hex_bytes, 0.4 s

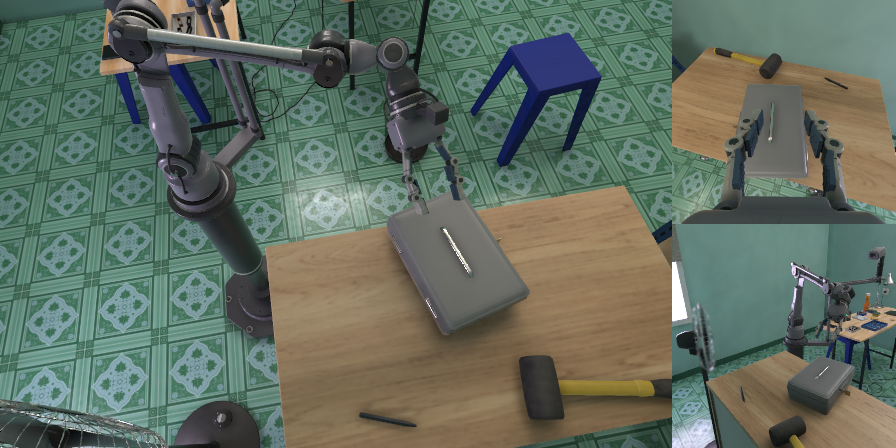R 143 611 353, 32 56 -76, -92 -1 -39, 56. Camera 819, -4 89 45, 100 5 0

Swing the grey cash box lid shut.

done
